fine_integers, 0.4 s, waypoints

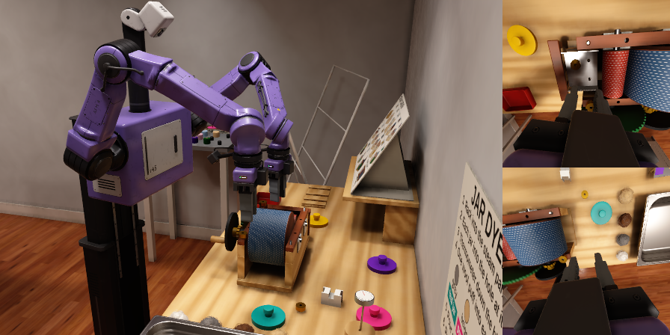R 513 -190 243, 2 0 -100, 23 -97 0, 32. L 466 111 169, 1 0 -100, -7 -100 0, 32. Base. Camera 949 -1087 695, -41 85 -32, 90 43 0
51270,-19048,24280,-31183,-3595,-246,3232,46582,11107,16914,-31381,1094,-93,3158,0,0,0

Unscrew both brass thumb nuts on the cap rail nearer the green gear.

44509,-14851,24742,-31331,-1297,-63,3232,44013,9762,18376,-31265,2457,-3,3158,6,0,-4
